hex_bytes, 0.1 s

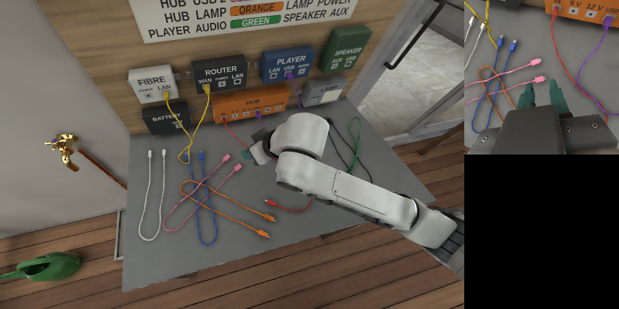R 55 464 312, -36 83 42, 76 0 65, 29. Base. Head -14 57. Camera 602, 0 84 54, 100 0 0

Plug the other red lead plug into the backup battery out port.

7177D278587E80074AB22800800800800800
